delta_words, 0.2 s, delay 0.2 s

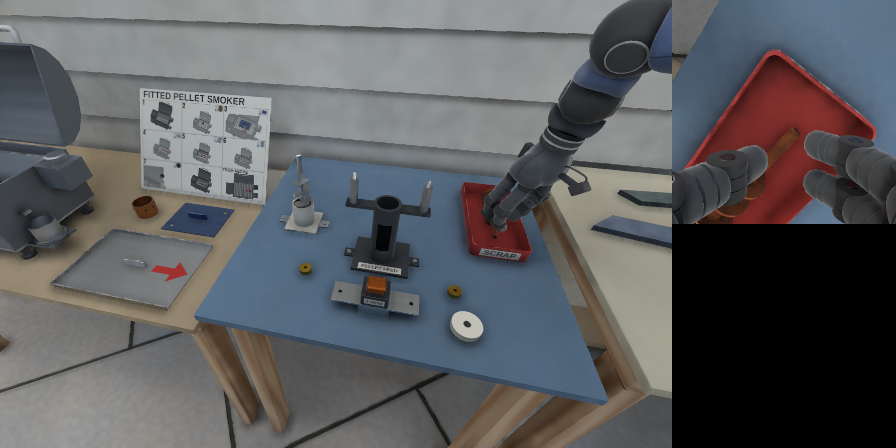R 366 428 520, -8 99 13, -93 -2 -37, 26, tips 0 -23 176, 15 24 178, -15 26 178. Base. Camera 507, 0 65 76, 100 1 0

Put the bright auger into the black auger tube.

R left 85 up 50 away 15 tipnear 2 ccw 12 tipright 1 open 1t500498500i500501500m500498500 B500500500
